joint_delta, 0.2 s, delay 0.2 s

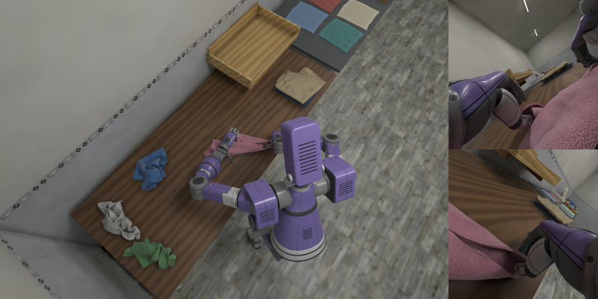R joints 78 36 -82 118 15 -102 103, 469 -119 22, 8 -5 -100, 88 -46 9, 26, tips 15 26 124, 21 68 125, 4 68 126, -12 69 122. L joints 84 53 -95 91 66 21 1, 570 104 53, 49 -51 -71, -49 51 -70, 32, tips 15 -24 124, 21 -70 125, 4 -71 125, -12 -71 122. Torso joints 424. Base. Camera -143 447 1583, 38 -14 -91, -31 -95 2

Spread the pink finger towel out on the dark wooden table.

R500500500500500500500489t500505500i500494500m500493500r500493500 L499500501500500500499490t500496500i500504500m500507500r500507500 B500500500
